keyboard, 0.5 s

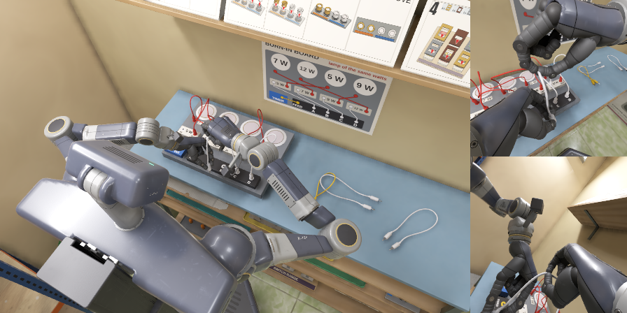R -177 937 702, -49 74 46, -54 -67 51, 0, tips 18 39 106, 19 51 108, 6 45 63, -11 43 56, -22 42 51. L -194 1034 651, 35 82 -46, -62 -16 -77, 5, tips 15 -38 124, 24 -58 126, 6 -56 125, -10 -40 60, -21 -39 55. Base. Camera 1202, -8 83 55, 100 9 0

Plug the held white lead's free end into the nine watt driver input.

R> d2 r2 s1 k5 l5 z30 thumb -5 -34 14 index -6 38 13 middle 0 -1 6 ring 0 -3 9 little 1 -3 6 L> x5 ring 0 -1 -2 little -1 -2 -3
